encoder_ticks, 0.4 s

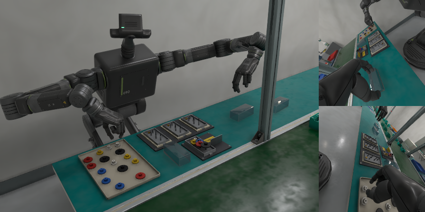R joints 104 81 -73 129 107 -64 -16, 417 -235 51, 0 0 -100, 45 89 0, 9, tips 15 30 124, 15 64 126, 6 44 74, -10 40 66, -22 39 59. L joints 127 73 -90 86 128 -91 -62, 501 381 121, 0 0 -100, -17 99 0, 59, tips 15 -10 125, 24 -84 125, 6 -84 125, -10 -40 66, -21 -39 60. Torso joints 90. Base. Camera 1400 -604 661, -78 46 -43, 54 84 -7
3233,2975,1219,3519,3269,1316,1861,9,15,30,124,15,64,126,6,44,74,-10,40,66,-22,39,59,3491,2882,1022,3021,3502,1015,1343,59,15,-10,125,24,-84,125,6,-84,125,-10,-40,66,-21,-39,60,90,0,0,2048

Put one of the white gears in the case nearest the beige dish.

3222,2977,1213,3522,3258,1328,1857,9,15,30,124,15,64,125,6,44,74,-10,40,66,-21,39,59,3490,2880,1022,3021,3502,1017,1344,60,15,-9,125,24,-84,125,6,-84,125,-10,-40,66,-21,-39,60,90,0,0,2048
